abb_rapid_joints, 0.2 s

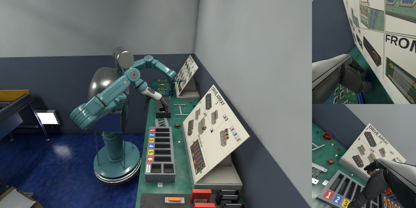R joints 84 119 -21 134 106 -88 46, 339 -419 241, 0 0 -100, 94 -35 0, 96, tips 15 -12 123, 21 106 124, 4 106 125. L joints 121 25 -114 87 79 -100 137, 612 231 16, 0 0 -100, -21 -98 0, 11, tips 15 -28 124, 15 -65 125, 7 -44 74. Torso joints 134. Base. Camera 237 -1116 701, 13 85 -52, 99 -17 -3
T_ROB_R: MoveAbsJ [84.4,118.8,-21.4,134.0,106.0,-88.4,46.5], vmax, fine, tool0;
T_ROB_R: g_MoveTo 96.0;
T_ROB_R: Set_thumb [15.0,-12.0,123.1];
T_ROB_R: Set_index [21.2,105.7,124.2];
T_ROB_R: Set_middle [4.0,106.3,125.3];
T_ROB_L: MoveAbsJ [121.4,24.9,-114.0,87.0,78.5,-100.0,136.7], vmax, fine, tool0;
T_ROB_L: g_MoveTo 11.4;
T_ROB_L: Set_thumb [15.0,-28.0,124.4];
T_ROB_L: Set_index [15.0,-65.0,125.2];
T_ROB_L: Set_middle [6.6,-43.9,74.0];
Set_torso [134.3];
Set_base [0.0,0.0,0.0];

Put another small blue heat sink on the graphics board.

T_ROB_R: Set_index [21.2,105.6,124.3];
T_ROB_L: g_MoveTo 4.6;
T_ROB_L: Set_thumb [15.0,-33.0,124.4];
T_ROB_L: Set_index [15.0,-61.0,125.2];
T_ROB_L: Set_middle [6.5,-43.8,74.0];
